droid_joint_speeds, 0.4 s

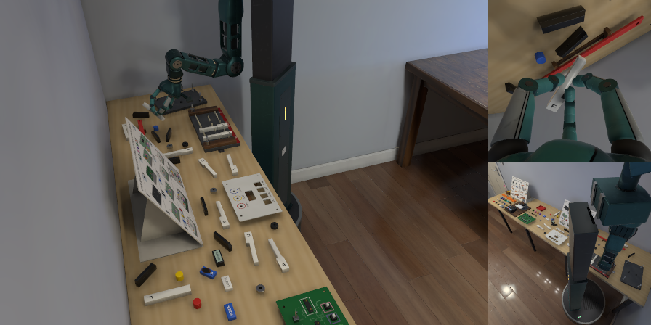R joints -58 -6 121 -15 -113 -20, 293 281 109, 37 53 -76, 10 79 60, 13, tips 0 -18 152, 12 7 150, -12 7 150. Torso joints 756. Base. Camera -791 1507 954, 39 -72 -58, -89 -46 -3

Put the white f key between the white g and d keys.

[0.26, -0.05, 0.08, 0.97, -0.04, 1.28, 1.00, 0.000, 0.000, 0.000, 0.000, 0.000, 0.000, 0.000, 0.000, 0.000, 0.000, 0.000, 0.000, 0.000]
